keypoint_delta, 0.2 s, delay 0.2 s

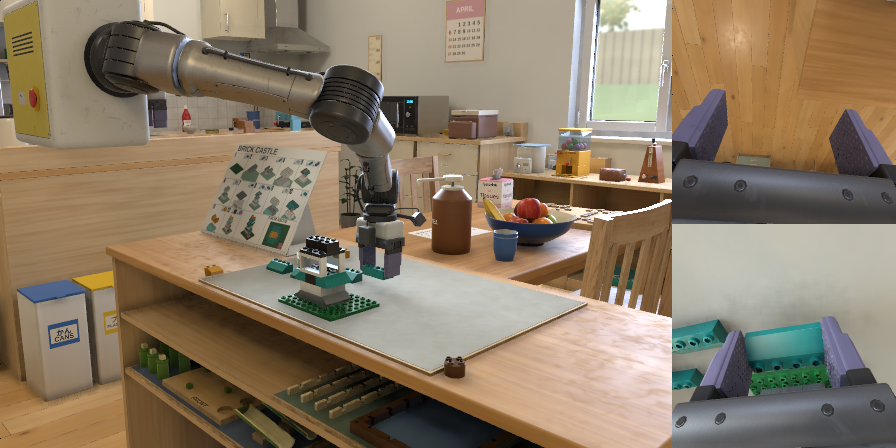R 90 359 1307, 0 100 0, 64 0 -76, 62. L -548 80 1933, 0 100 0, 62 0 -78, 94. Base. Camera 413, 0 20 98, 100 1 0

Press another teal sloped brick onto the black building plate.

R472422480507500491493500510 L500500500 B500500500
